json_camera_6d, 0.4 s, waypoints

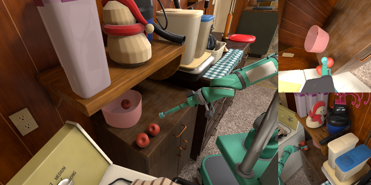R 109 117 802, -71 44 55, 70 31 64, 40. Camera 668, -8 -82 -57
{"arm": {"position": [0.109, 0.117, 0.802], "rotation": [-0.108, -0.841, 0.531, 0.700, 0.315, 0.641], "gripper": 0.040}}

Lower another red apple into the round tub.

{"arm": {"position": [0.141, 0.143, 0.791], "rotation": [-0.224, -0.812, 0.539, 0.682, 0.264, 0.682], "gripper": 0.040}}
